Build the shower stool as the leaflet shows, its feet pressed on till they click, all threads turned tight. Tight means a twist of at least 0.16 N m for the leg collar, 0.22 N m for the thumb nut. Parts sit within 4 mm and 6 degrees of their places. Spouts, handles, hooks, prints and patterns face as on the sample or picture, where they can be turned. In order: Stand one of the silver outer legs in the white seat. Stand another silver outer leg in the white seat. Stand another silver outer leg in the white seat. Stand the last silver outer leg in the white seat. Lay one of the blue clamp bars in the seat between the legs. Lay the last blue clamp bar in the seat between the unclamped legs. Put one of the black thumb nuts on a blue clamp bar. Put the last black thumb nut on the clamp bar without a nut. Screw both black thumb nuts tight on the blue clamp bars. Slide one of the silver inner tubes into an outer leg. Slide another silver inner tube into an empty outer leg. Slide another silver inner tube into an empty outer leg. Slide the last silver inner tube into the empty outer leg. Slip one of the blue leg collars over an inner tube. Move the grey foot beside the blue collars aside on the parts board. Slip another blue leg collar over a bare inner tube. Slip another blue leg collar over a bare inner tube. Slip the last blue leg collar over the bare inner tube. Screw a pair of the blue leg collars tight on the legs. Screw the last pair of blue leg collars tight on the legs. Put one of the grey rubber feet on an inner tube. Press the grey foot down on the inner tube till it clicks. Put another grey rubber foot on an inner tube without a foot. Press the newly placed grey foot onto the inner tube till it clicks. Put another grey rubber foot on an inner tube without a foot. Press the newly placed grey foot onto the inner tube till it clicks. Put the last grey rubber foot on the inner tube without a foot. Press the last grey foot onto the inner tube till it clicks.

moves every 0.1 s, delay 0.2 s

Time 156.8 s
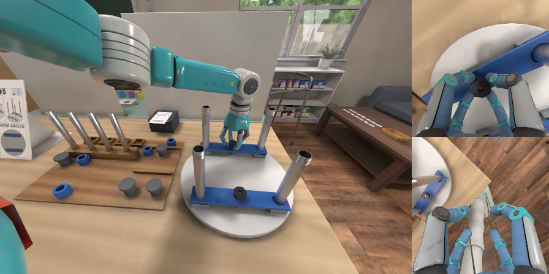C536 R563523258500600500491500400047t500470623i530500623m500530623r470500623e624480221 L527580349498600500598502518028t500520623i520500623m500479623r479500623e464508320 E532536

R468516525501480500500 Li484502493r516502493
R472516523501480500500 Li484502493r516502493
R477515521500481501500 Li484502493r516502493
R481514520500481501500 Li484502493r516502493
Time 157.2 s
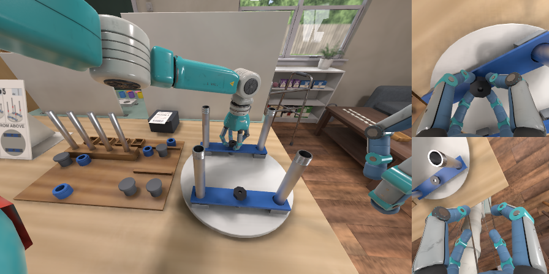C536 R548531269500600500520500402047t500470623i530500623m500530623r470500623e612485236 L527580349498600500598502517028t500520623i520500623m500479623r479500623e464508320 E532536

R486513518501481500500 Li484502493r516502493
R488513518501483500500 Li484502493r516502493
R484519520500488500500 Li484502493r516502493
R478526522500492500500 Li484502493r516502493
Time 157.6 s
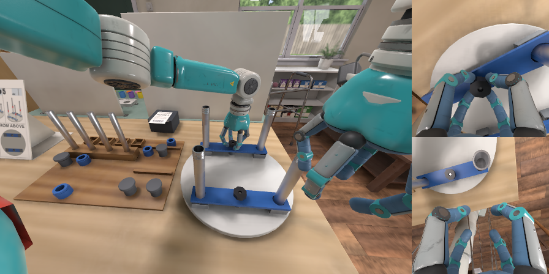C536 R539538278500600500547500412047t500470623i530500623m500530623r470500623e603487244 L527580349498600500598502518028t500520623i520500623m500479623r479500623e464508320 E532536

R475533524501493500500 Li484502493r516502493
R476538525501493500500 Li484502493r516502493
R479541524500493500500 Li484502493r516502493
R482540522500493500500 Li484502493r516502493
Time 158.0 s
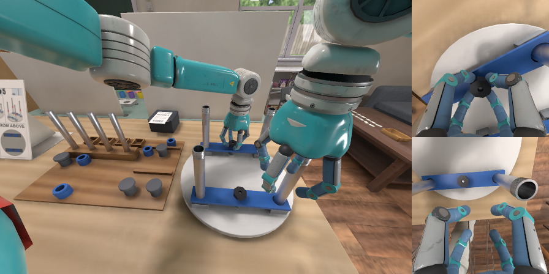C536 R531549287500600500560500420047t500470623i530500623m500530623r470500623e593491249 L527580349498600500598502517028t500520623i520500623m500479623r479500623e464508320 E532536

R488532516501494500500 Li484502493r516502493
R493523510501495500500 Li484502493r516502493
R497511505 Li484502493r516502493
R498502501 Li484502493r516502493
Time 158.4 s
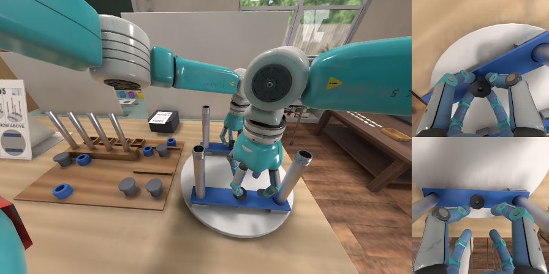C536 R523567297500600500568499427047t500470623i530500623m500530623r470500623e578499253 L527580349498600500598502517028t500520623i520500623m500479623r479500623e464508320 E532536

Li484502493r516502493
Li484502493r516502493
Li484502493r516502493
Li484502493r516502493
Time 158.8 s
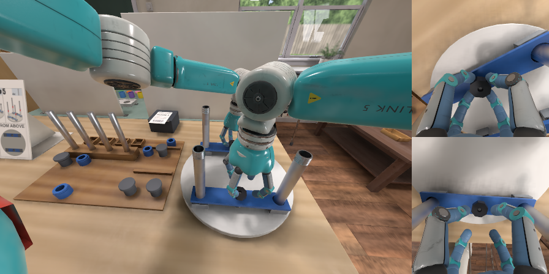C536 R523569298500600500569500428047t500470623i530500623m500530623r470500623e577500253 L527580349498600500598502518028t500520623i520500623m500479623r479500623e464508320 E532536

R499502500 Li484502493r516502493
R499508501 Li484502493r516502493
R499513501 Li484502493r516502493
R498517501 Li484502493r516502493
R499518500 Li484502493r516502493
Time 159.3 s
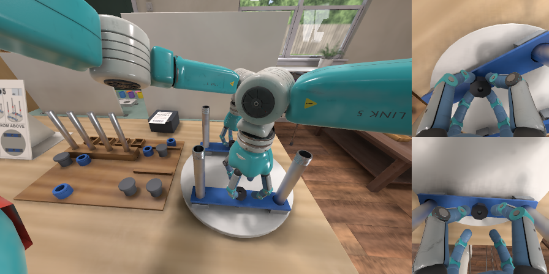C536 R522572299500600500569500428047t500470623i530500623m500530623r470500623e576500253 L527580349498600500598502518028t500520623i520500623m500479623r479500623e464508320 E532536

R499515500 Li484502493r516502493
R499509499 Li484503493r516502493
R499503499 Li484503493r516503493
Li484503493r516503493
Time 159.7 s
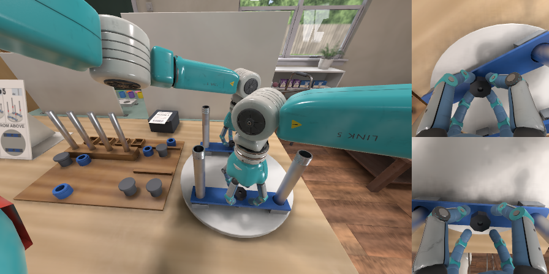C536 R522579299500600500569500428047t500470623i530500623m500530623r470500623e573504252 L527580349498600500598502518028t500520623i520500623m500479623r479500623e464508320 E532536

Li484503493r516503493
Li484503493r516503493
Rt500506500i495500500m500495500r506500500 L499499498500501499500t500486493i479503489m500520489r520503489
R500498499500501500500 Lt500485493i478503488m500521488r521503489
R500499499500502501500t500506500i495500500m500495500r506500500 L499499499500502499500i478503488r521503489
Rt500506500i495500500m500495500r506500500 Li478503488m500521489r521503489
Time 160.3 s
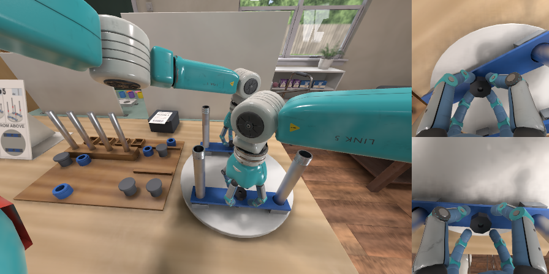C536 R522580299500600500569500428042t500473623i529500623m500529623r472500623e573504251 L527580348499600500599501517027t500520623i520500623m500480622r479500622e463508320 E532536

R500499499500501500500t500506500i495500500m500495500r506500500 L500498499500502500500i478503488r521503489
R499498500500502499500t500501500i495500500m500495500r506500500 Li478503488r521503489
R500499500500512499500i495500500m500495500r501500499 L500498499500506500500i478503489r521503489
R500499499500530500500t500506498i495500498m500495498r507500497 L500498499500513500500i478503489r521503489
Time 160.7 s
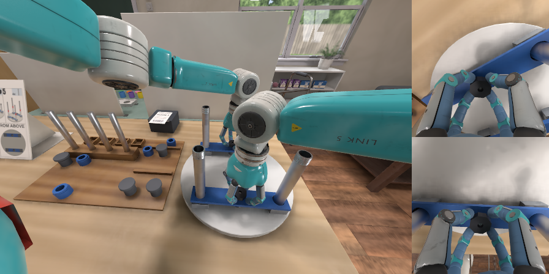C536 R522580299499600500568500426032t500478624i524500623m500524623r478500624e573505251 L527580349500600500599500515027t500520623i520500623m500480622r479500622e463508320 E532536

R500500499500543500500t500513495i487500494m500487494r516500493 L500498499500518500500i478503488r521503489
R499500499501547500500t500517492i481500490m500480490r523500489 L500498499500520500500i478503488r521503489
R500499499501548500500t500513494i484500492m500484492r519500491 L499498499500521499500i478503488r521503489
R500499499500548500500i485500493e498512493 L499498499500521500500i478503488r521503489
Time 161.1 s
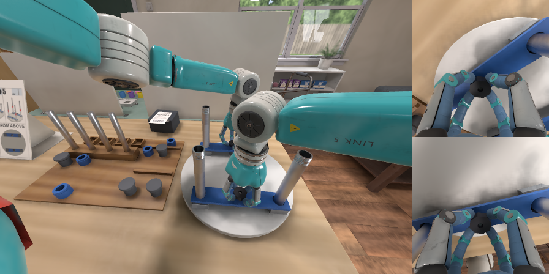C536 R522580299500600500535500406029t500479624i522500623m500522623r479500624e573506251 L527580349500600500600500498027t500520623i520500623m500480622r479500622e463507320 E532536

R500499499500538500500 L500498499500516500500i478503488r521503489
R500498499500519500500 Li478503488r521503489
Rm500485493 Li478503488r521503489
L500498499500500500500i478503488r521503489
